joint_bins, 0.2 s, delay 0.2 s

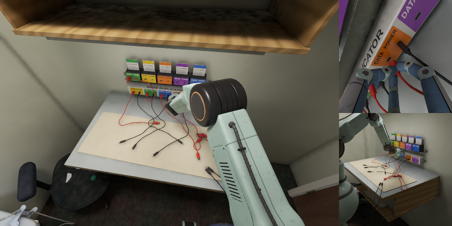R joints -27 54 84 56 -25 139, 703 271 912, 80 4 -60, -60 -3 -80, 6, tips 0 -6 143, 13 3 146, -14 2 146. Torso joints 306. Base. Head 8 50. Camera 46 221 1555, 64 9 -77, 14 -99 0

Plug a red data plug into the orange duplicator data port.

129 129 126 129 129 126 0 128 127 128 129 128 129 127 129 129 128 128 128 128 128 128
